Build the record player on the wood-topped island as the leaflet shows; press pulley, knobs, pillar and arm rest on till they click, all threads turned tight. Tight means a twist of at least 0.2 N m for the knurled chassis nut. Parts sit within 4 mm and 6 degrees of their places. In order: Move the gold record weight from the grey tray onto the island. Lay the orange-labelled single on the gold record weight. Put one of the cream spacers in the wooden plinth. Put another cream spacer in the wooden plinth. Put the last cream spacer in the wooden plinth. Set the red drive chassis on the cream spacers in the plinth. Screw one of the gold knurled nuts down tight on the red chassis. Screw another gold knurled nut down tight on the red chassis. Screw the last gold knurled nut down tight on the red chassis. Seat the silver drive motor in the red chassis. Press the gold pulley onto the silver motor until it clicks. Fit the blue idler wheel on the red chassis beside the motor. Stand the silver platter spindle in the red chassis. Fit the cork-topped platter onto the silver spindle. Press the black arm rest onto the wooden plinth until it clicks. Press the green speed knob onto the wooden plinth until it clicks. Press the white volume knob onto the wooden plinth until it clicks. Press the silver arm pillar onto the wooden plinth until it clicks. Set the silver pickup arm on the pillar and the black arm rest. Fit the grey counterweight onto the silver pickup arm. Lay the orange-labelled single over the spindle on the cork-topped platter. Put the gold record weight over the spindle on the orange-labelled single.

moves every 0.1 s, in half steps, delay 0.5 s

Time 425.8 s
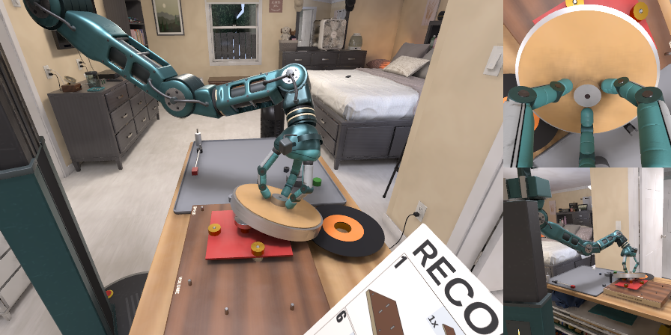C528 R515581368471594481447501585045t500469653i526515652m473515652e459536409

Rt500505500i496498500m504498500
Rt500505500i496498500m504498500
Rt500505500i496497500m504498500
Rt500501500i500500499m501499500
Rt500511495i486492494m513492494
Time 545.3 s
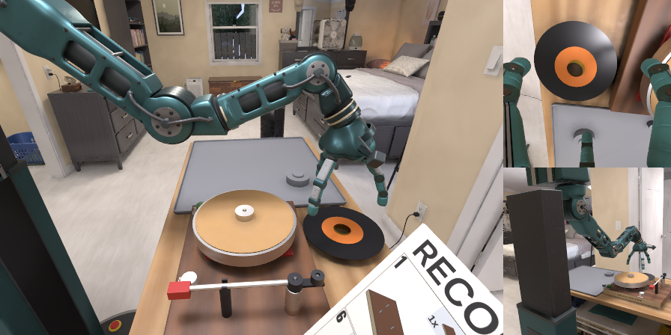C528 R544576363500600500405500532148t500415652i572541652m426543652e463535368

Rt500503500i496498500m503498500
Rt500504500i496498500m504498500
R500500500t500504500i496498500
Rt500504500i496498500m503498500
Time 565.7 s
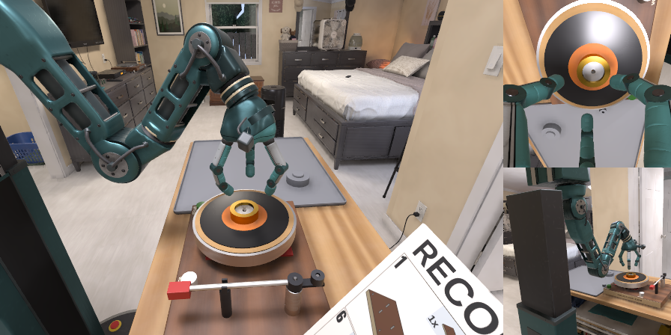C528 R498565357501600500415500552068t500457652i536521652m464521652e438554367

R525490541
R514494522
hold
hold
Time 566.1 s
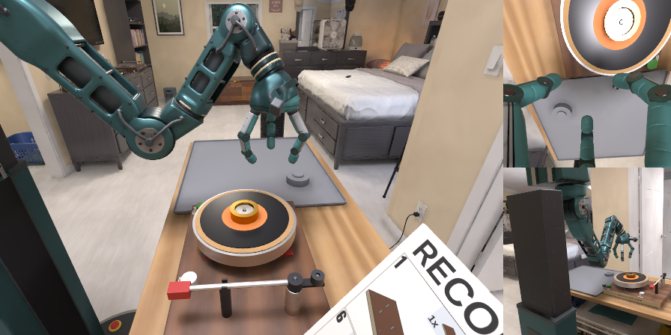C528 R512557377500600500415500552076t500454652i540523652m460523652e450546377

hold
hold
hold
hold
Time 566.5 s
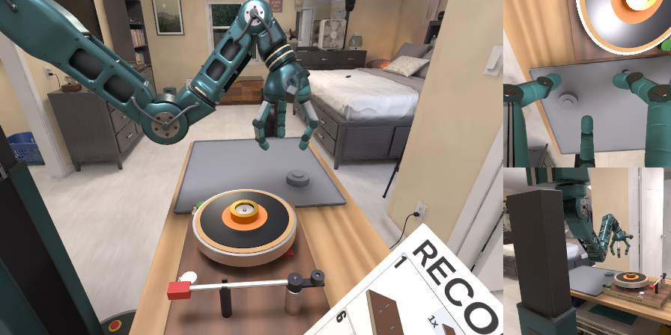C528 R517556386500600500414500552076t500454652i540523652m460523652e455542382

hold
hold
hold
hold
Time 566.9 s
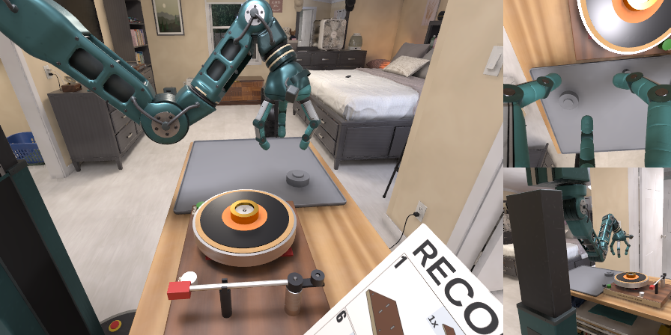C528 R518555386500600500414500552076t500454652i540523652m460523652e455542382

hold
hold
hold
hold
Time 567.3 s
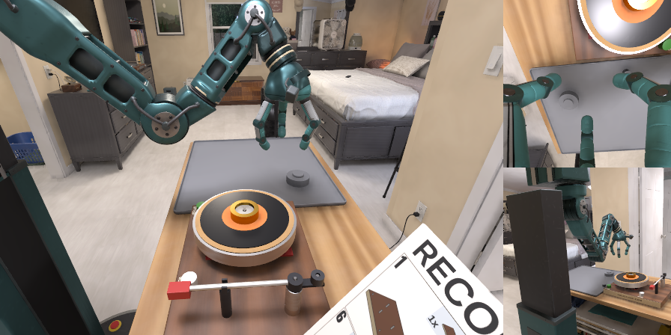C528 R518555386500600500414500552076t500454652i540523652m460523652e455542382

hold
hold
hold
hold
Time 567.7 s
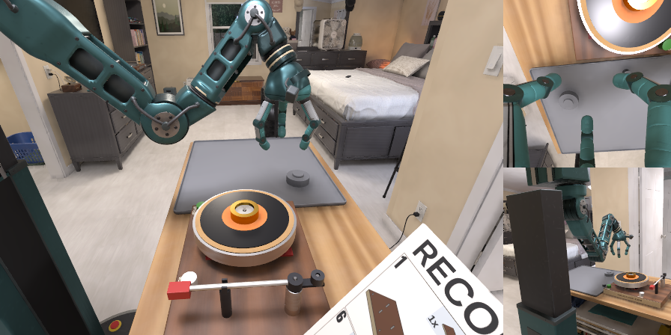C528 R518555386500600500414500552076t500454652i540523652m460523652e455542382

done
